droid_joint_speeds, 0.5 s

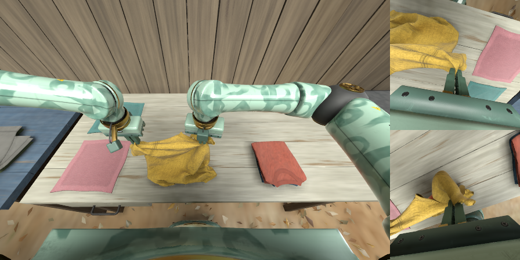R joints 87 19 -88 112 113 -114 -40, 398 -28 984, 11 0 -99, -17 -99 -2, 4. L joints 119 49 -125 128 106 -78 99, 397 216 983, 12 1 -99, 0 100 1, 4. Torso joints 351. Base. Head 0 52. Camera 137 0 1380, 61 0 -79, 0 -100 0

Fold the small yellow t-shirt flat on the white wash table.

[-0.28, -0.04, 0.04, -0.36, -0.45, 0.15, -0.39, 1.00, -0.33, -0.13, 0.02, -0.38, -0.31, 0.23, -0.17, 0.95, 0.000, 0.000, 0.000, 0.000, 0.00, 0.00]
